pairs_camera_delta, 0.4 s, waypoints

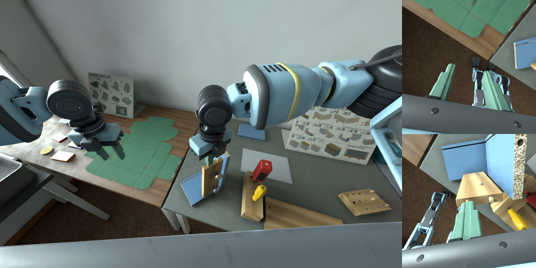R 27 87 437, -1 70 71, 81 -41 41, 0. L -290 72 444, -1 71 70, 100 -4 4, 44. Base. Head -3 45. Camera 1422, 0 -71 -70

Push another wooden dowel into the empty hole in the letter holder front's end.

R: position x=+0 y=+15 z=+15 rotation rx=-0.3 ry=+0.3 rz=-0.2 grip=+1 | L: position x=+0 y=+0 z=+0 rotation rx=+0.0 ry=+0.0 rz=+0.1 | base forward=+0 left=+0 turn_left=+0.0
